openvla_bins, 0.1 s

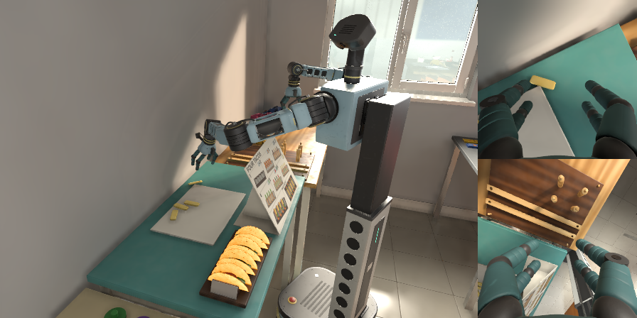R 283 -259 1725, -1 91 41, 100 -2 7, 53, tips 19 -35 131, 19 35 131, -19 35 131, -19 -35 131. L -175 18 1574, -27 73 62, 72 -28 64, 80, tips 19 48 131, 19 -48 131, -19 -48 131, -19 48 131. Base. Camera 1629, 1 -91 -42

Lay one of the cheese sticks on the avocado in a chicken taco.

128 128 128 128 128 128 122 128 128 128 128 128 128 128 128 128 128 128 128 122 129 129 127 137 132 182 128 128 128 128 128 128 128 128 128 128 128 128 128 128 128
